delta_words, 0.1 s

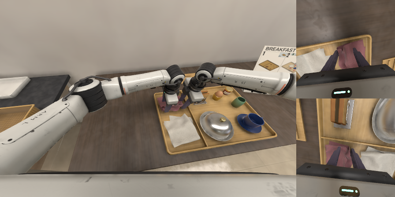R 213 500 356, -5 99 13, 12 13 -98, 43. L 105 498 341, 1 99 14, -12 -13 98, 62. Base. Head 0 52. Camera 1360, 0 78 62, 100 0 0

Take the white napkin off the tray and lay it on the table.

R right 2 up 3 near 9 tipnear 2 cw 1 open 19 L right 2 up 4 near 8 tipnear 2 cw 1 tipright 1 B500500500 E501500
